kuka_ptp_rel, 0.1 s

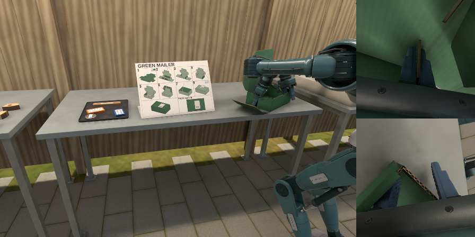R joints 76 24 -88 83 92 -104 -13, 424 -122 44, -36 -15 -92, -90 32 30, 48. L joints 81 26 -100 95 64 -78 99, 501 101 19, 27 10 -96, -41 91 -2, 2. Torso joints 339. Base. Camera -339 1105 475, 79 -44 -42, -48 -87 1

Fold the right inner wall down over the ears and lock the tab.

R: PTP_REL {A1 -0.26, A2 0.00, A3 -0.11, A4 -0.08, A5 -0.23, A6 0.24, A7 -0.10}
R: GRIP(47.7)
L: GRIP(0.0)
